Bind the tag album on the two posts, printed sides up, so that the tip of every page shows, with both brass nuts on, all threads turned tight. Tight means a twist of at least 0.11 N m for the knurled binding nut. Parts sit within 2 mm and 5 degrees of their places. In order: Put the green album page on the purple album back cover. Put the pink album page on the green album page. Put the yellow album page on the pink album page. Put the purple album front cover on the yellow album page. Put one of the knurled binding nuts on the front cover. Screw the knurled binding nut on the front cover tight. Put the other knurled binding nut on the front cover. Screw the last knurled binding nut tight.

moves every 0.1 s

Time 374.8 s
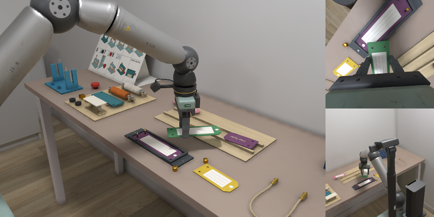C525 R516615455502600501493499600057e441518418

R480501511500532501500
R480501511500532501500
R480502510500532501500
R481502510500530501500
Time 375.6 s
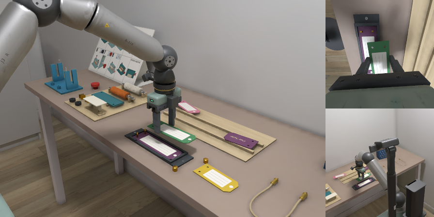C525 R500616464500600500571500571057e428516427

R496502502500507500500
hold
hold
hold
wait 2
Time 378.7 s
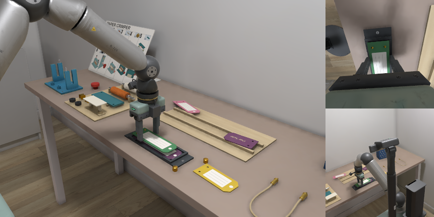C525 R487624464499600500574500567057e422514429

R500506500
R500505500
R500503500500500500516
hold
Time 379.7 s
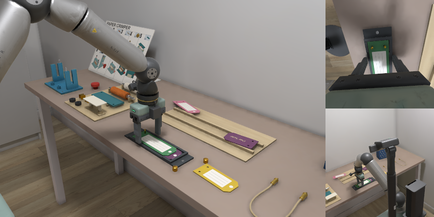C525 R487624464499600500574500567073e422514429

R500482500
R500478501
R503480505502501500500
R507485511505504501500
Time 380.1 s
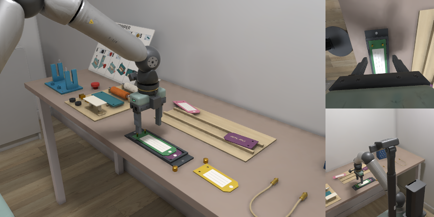C525 R488616466499600503575499566073e421511426

R513490519508507502500
R517493525510508503500
R520495529512509503500
R521496530513511503508
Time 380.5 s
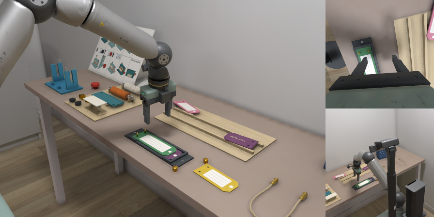C525 R495613475497599516582494557073e427514426

R521497531513511504500
R521497531512510505500
R522498531512510505500
R521498531513510505500
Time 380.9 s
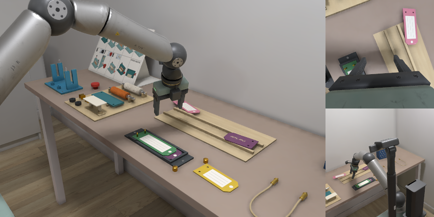C525 R505611491494593537591491539081e436521427

R521499530513510506500
R521499531513509507500
R521500531513509507500
R522500530512509507500
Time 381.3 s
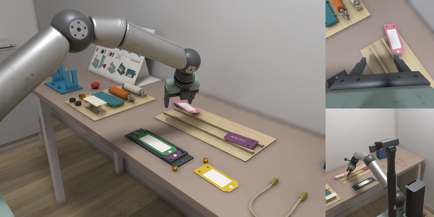C525 R515611504491583555597495524081e446531428

R522501530512509507500
R521502530512509508500
R519504528512508508500
R518506525511507507500
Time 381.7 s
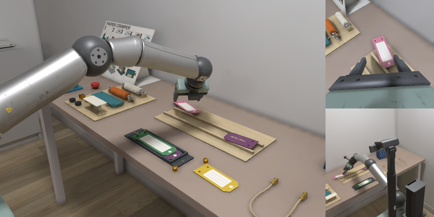C525 R522612516489573568599503513081e456546428

R515508520508505506500
R511509515506504505500
R506510509504502503500
R503508504502501501500
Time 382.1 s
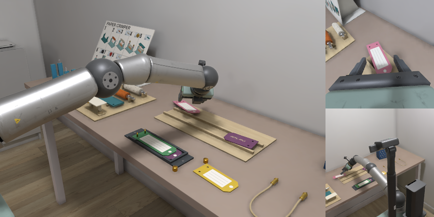C525 R528616523488565575599509508081e461560428

hold
R500501501
hold
hold
hold
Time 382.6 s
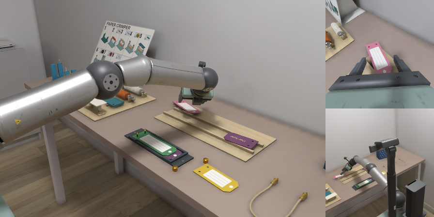C525 R528617523488565575599509508081e461562429

R499502502500500500492
R497504505
R495508510
R495511512
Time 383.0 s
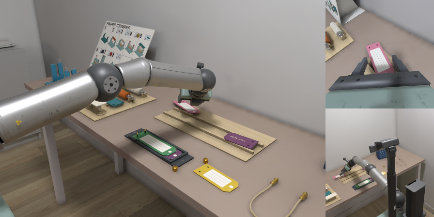C525 R526619525488565575599509508073e461564430

R496513511
R497512508
R498510505
R499507502
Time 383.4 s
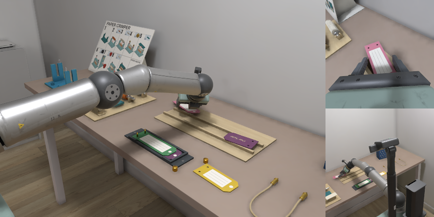C525 R525624529488565575599509508073e461569431

hold
hold
R500500500500500500486
hold
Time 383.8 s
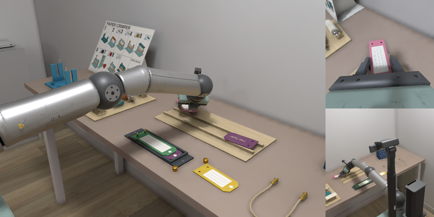C525 R525625529488565575599509508059e461570431

hold
hold
R500500500500500500495
hold
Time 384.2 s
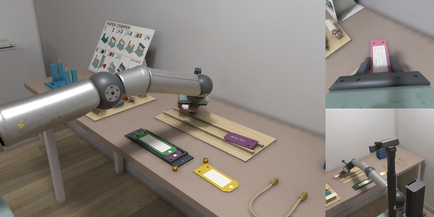C525 R525625529488565575599509508057e461570431

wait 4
R500495500
R500489500
R499481500
R499477499
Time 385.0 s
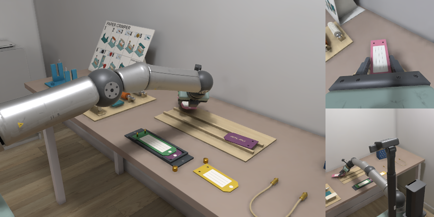C525 R525620529488565575599509508057e460567431

R498479495500499500500
R495484488500497500500
R490488477500494499500
R485491467500491499500e494459488
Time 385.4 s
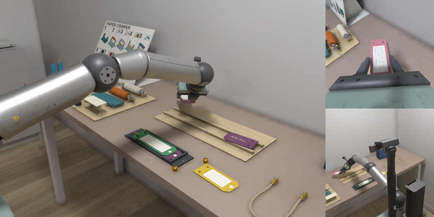C525 R522612524485565575599508512057e459555429

R482494461500489499500
R481497458500489499500
R480499456500488499500
R480501456500488499500
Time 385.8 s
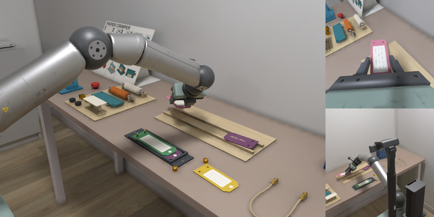C525 R515611508476565572596506526057e457538421

R480501456501488500500
R480501456501488500500
R481503456501488500500
R481504456502488500500
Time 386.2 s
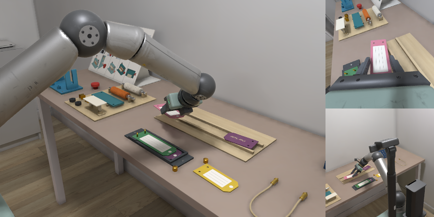C525 R505611486463564568589505544057e456529412

R481505456503488500500
R481505457503488500500
R482507460503489500500
R485509465503490500500e502497490
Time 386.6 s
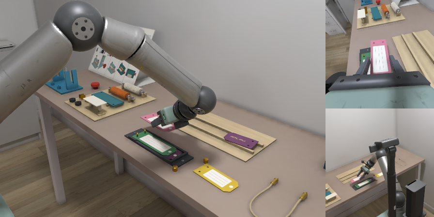C525 R497613468452561564581501559057e457524404

R488512472502492500500
R491513480502495500500
R495511488501497500500
R498508495
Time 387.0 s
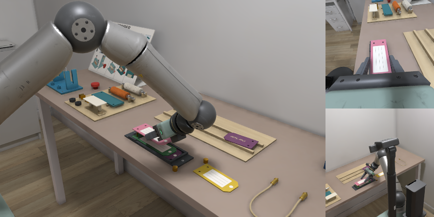C525 R493618459448559562576499565057e458525402

R499505499
hold
hold
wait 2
R501500500
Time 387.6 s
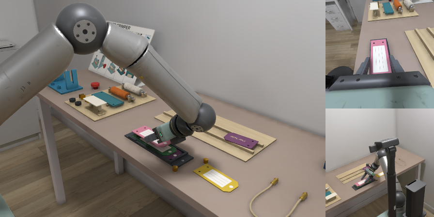C525 R493620458447559561575499566057e459526402

R501501500
R500503500
R500504500
hold
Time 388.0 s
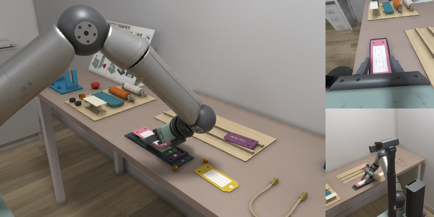C525 R493621458447559561575500566057e459526402

hold
hold
R500502500
R500504500
R500505500
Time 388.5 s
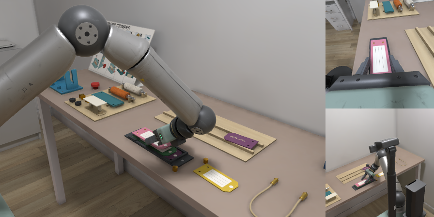C525 R493621458447559561575499566057e460527402

R500506500
R500506500
R500504500500500500516
hold
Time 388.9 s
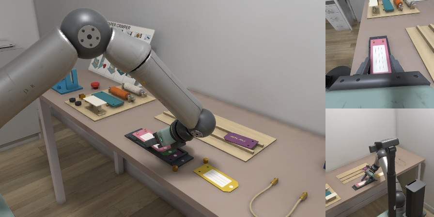C525 R493624458447559561575500566069e460528402

hold
hold
hold
hold
R500495500
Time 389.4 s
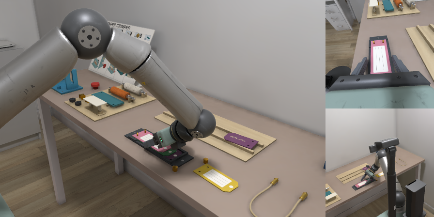C525 R493624458447559561575500566073e460528402

R500488500
R500480500
R501477499499500500500
R506480495497500498500
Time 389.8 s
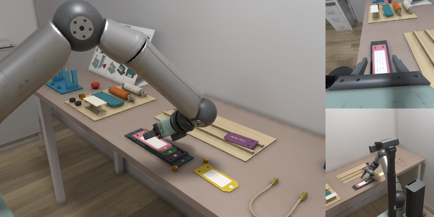C525 R493615458447560560575500566073e458524401

R511487490495500495500
R517493484492500493500
R521496480489500491500
R523498478488500490500
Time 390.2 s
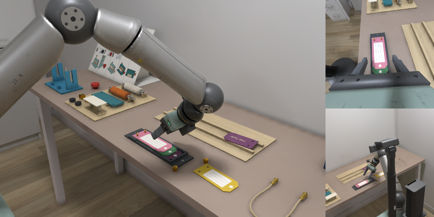C525 R501612450455573551575500566073e454520401

R523500477488501490500
R523502477488501490500
R523502478488500490500
R523501477488500490500
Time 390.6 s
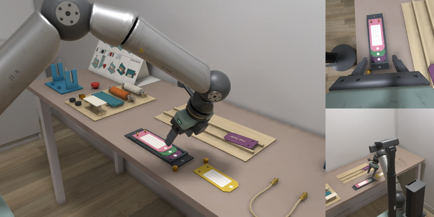C525 R511613440467587537576500565073e452519402

R523502477488501490500
R523502478488501490500
R524504477488500490500
R524504477488500490500
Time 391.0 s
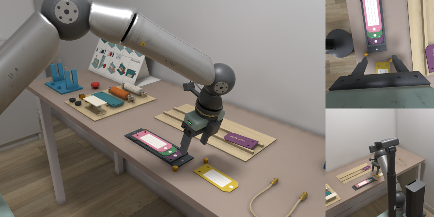C525 R522614430482596521576501565073e452519405

R523505477489501490500
R522507478489501490500
R521508480489501491500
R517510484491500493500
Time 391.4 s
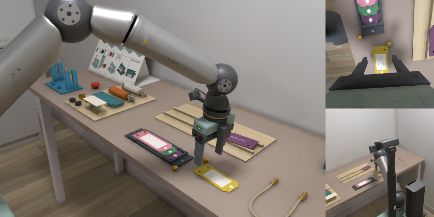C525 R531617421495600505577500564073e452521408

R513511487494500494500
R507511492496500496500
R503509497
hold
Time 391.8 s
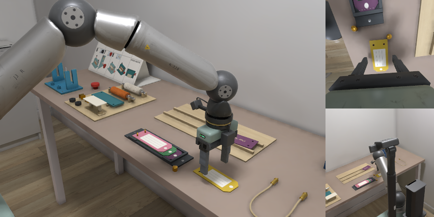C525 R534621418500600500577500564073e453523410

hold
R500500500
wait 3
R499502500
R499505500
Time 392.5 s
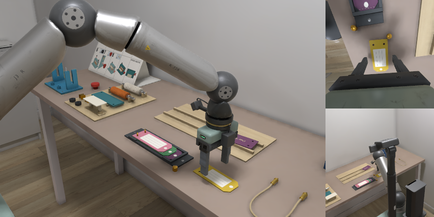C525 R534621418500600500577500564073e453524410

R500510501
R500513500500501500500
R500513500
R500511500
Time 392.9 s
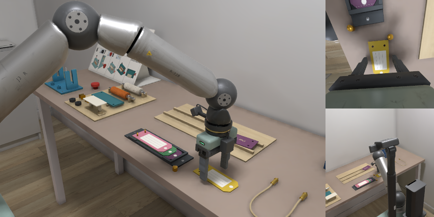C525 R534626418500600500578500563073e454526410

R500508500
R500505500
hold
hold
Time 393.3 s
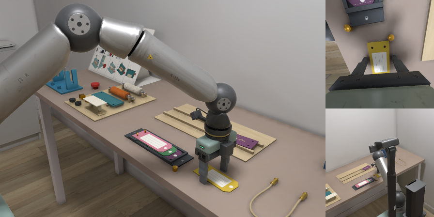C525 R534629418500600500578500563073e455527411

R500501500500500500481
hold
hold
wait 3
R500495500
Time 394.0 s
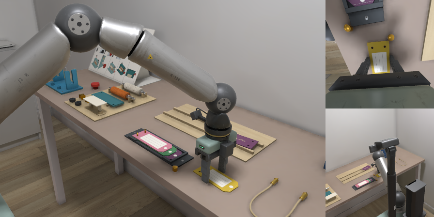C525 R534629418500600500578500563057e455527411

R500488500
R500480500
R499476501
R494477506
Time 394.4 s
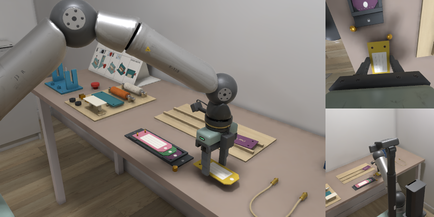C525 R534621418500600500578500563057e453523410

R487482513e485489507
R477487523500499500500
R469491531
R464494535500498500500
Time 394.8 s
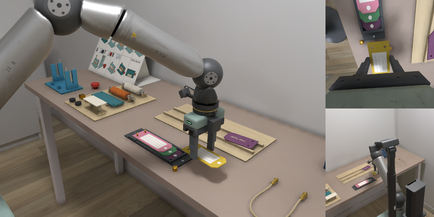C525 R527615425500600500577500564057e444517414

R463497537
R463498538
R462500538500499501500
R462501538
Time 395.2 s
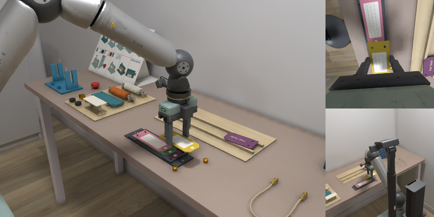C525 R508614444500600500576500565057e432512419

R463503537500498500500
R465505535
R468508532500499500500
R475511525
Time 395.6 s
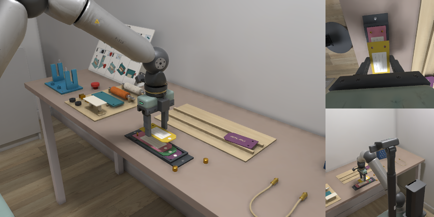C525 R494616458500600500575500567057e423511424

R482512518
R490511510
R496509504
R499505501
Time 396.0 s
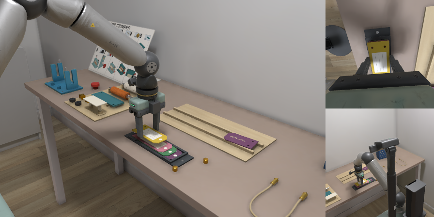C525 R487621464500600500574500567057e422512427

R500501500500499500500
R500500500
hold
R500500500
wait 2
R500501500
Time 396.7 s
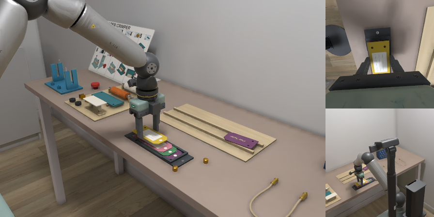C525 R487621464500600500574500567057e422512427

R500502500
R500503500
R500504500
hold
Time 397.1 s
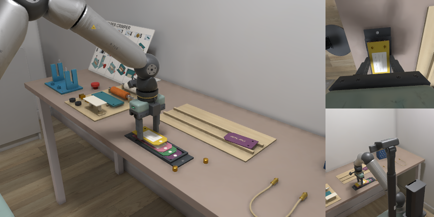C525 R487623464500600500574500567057e422513427

hold
hold
R500503500
R500505500
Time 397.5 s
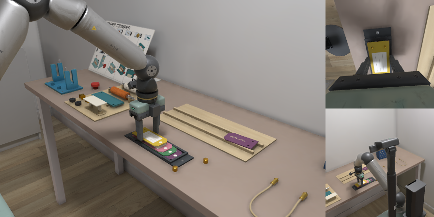C525 R487623464500600500574500567057e422513428

R500505500
R500504500500500500516
hold
hold
